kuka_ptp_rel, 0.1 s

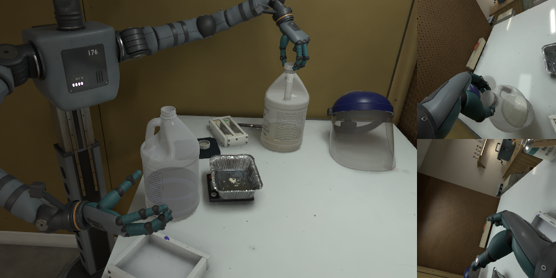R joints 62 45 -95 74 -119 -41 -57, 572 -92 209, 15 93 34, 98 -11 -15, 96, tips 15 -13 123, 21 106 124, 4 106 125, -13 107 122, -28 104 102. L joints 120 81 -90 49 95 -84 -34, 399 584 303, 0 0 -100, -100 3 0, 35, tips 15 -22 124, 24 -71 125, 6 -72 125, -10 -43 56, -22 -42 51. Torso joints 789. Camera 1076 -378 643, -66 58 -48, 66 75 1

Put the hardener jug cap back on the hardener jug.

R: PTP_REL {A1 -0.02, A2 0.04, A3 0.02, A4 0.09, A5 0.02, A6 0.01, A7 -0.06}
L: PTP_REL {A1 0.08, A2 0.05, A3 0.04, A4 0.05, A5 -0.07, A6 -0.08, A7 0.02}
L: GRIP(22.2)
L: SET_thumb({thumb_x -0.5, thumb_y 7.9, thumb_z 1.5})
L: SET_index({index_x 0.4, index_y -3.6, index_z 0.5})
L: SET_middle({middle_x 0.1, middle_y -3.5, middle_z 1.0})
